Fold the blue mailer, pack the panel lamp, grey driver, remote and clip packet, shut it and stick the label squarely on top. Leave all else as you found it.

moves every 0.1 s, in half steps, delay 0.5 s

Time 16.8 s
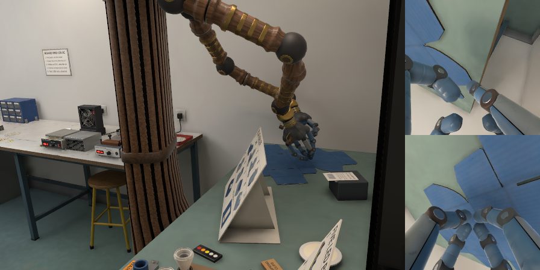C516 R621643645549587501475513596012t500484679i516500679m500516679r484500679e576513565 L643648716530579446461562569015t500500679i534500632m500465632r466500632e531542765

R542516531482474484500e482528559
R540520529482478486500e471538556
R522524517489486491500e471540540
R504524503e479528525
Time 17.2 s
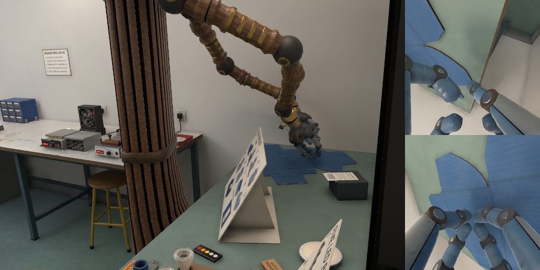C516 R633643652558582501458528586012t500484679i516500679m500516679r484500679e576516576 L643648716530579446461561569015t500500679i534500632m500465632r466500632e531542765

R497522496
R496520497
R497514496
Ri504502502m503504502
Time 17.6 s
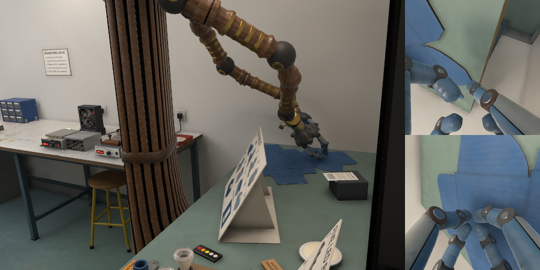C516 R643647660565576501447545572012t500484679i516500679m500516679r484500679e572522587 L643648717530579446461561569015t500500679i534500632m500465632r466500632e531542765

Ri506503503m504505503
Ri507504503m505506503
Ri508505504m505507504
Rm506508504
